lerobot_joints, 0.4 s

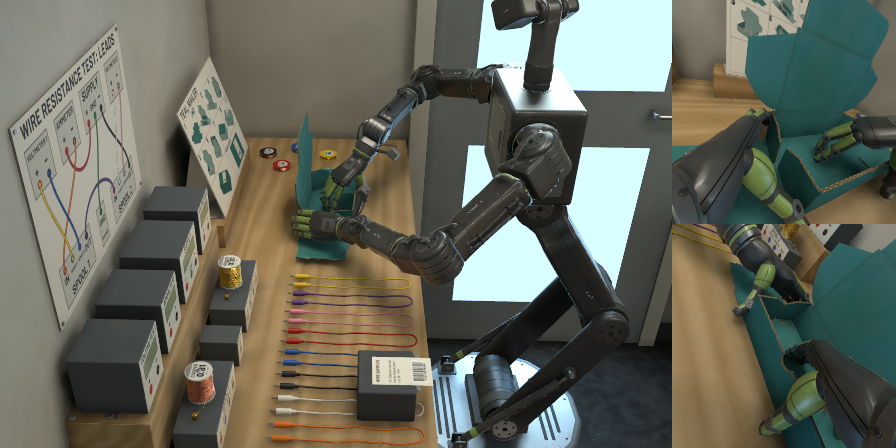R joints 64 54 -85 114 50 -49 32, 459 -151 17, 1 -1 -100, 80 59 0, 96, tips 15 -12 123, 21 106 124, 5 106 125, -12 107 122, -28 104 102. L joints 57 34 -89 92 10 -11 115, 514 -38 27, -3 -82 -57, -98 13 -14, 96, tips 17 36 106, 21 -130 108, 4 -130 108, -13 -131 105, -31 -124 85. Torso joints 450. Base. Camera 448 1631 1051, 2 -85 -53, -100 -3 0
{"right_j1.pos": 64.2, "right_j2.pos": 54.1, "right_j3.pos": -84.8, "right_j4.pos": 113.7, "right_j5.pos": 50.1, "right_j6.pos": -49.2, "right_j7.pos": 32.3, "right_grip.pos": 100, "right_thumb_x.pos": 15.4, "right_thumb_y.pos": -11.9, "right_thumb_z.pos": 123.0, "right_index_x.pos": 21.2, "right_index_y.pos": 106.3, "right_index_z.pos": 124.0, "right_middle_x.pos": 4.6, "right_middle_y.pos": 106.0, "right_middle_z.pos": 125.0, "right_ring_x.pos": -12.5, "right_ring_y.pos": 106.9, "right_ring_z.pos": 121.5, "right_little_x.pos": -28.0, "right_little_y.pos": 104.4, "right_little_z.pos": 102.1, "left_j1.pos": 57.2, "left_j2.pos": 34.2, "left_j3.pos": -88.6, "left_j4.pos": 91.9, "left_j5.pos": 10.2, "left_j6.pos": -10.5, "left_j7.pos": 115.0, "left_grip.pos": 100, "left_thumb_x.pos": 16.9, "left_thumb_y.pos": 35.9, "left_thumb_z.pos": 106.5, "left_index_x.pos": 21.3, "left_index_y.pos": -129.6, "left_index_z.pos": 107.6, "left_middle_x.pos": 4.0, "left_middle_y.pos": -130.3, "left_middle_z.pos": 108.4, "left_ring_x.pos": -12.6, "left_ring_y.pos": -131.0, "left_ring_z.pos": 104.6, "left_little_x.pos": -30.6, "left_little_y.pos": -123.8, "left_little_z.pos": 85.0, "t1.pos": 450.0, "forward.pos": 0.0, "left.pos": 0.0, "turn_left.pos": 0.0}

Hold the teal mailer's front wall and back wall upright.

{"right_j1.pos": 64.4, "right_j2.pos": 52.8, "right_j3.pos": -86.2, "right_j4.pos": 112.0, "right_j5.pos": 53.3, "right_j6.pos": -50.7, "right_j7.pos": 30.2, "right_grip.pos": 92, "right_thumb_x.pos": 15.0, "right_thumb_y.pos": -12.0, "right_thumb_z.pos": 123.0, "right_index_x.pos": 21.0, "right_index_y.pos": 106.9, "right_index_z.pos": 123.7, "right_middle_x.pos": 8.8, "right_middle_y.pos": 93.7, "right_middle_z.pos": 128.0, "right_ring_x.pos": -12.6, "right_ring_y.pos": 107.6, "right_ring_z.pos": 121.8, "right_little_x.pos": -28.4, "right_little_y.pos": 105.1, "right_little_z.pos": 101.9, "left_j1.pos": 82.3, "left_j2.pos": 31.2, "left_j3.pos": -116.7, "left_j4.pos": 89.2, "left_j5.pos": 28.9, "left_j6.pos": 1.3, "left_j7.pos": 123.8, "left_grip.pos": 100, "left_thumb_x.pos": 15.7, "left_thumb_y.pos": 36.0, "left_thumb_z.pos": 106.4, "left_index_x.pos": 23.3, "left_index_y.pos": -125.7, "left_index_z.pos": 110.6, "left_middle_x.pos": 4.2, "left_middle_y.pos": -130.0, "left_middle_z.pos": 108.2, "left_ring_x.pos": -12.2, "left_ring_y.pos": -130.5, "left_ring_z.pos": 103.9, "left_little_x.pos": -31.0, "left_little_y.pos": -124.9, "left_little_z.pos": 83.2, "t1.pos": 449.7, "forward.pos": 0.0, "left.pos": 0.1, "turn_left.pos": 0.0}
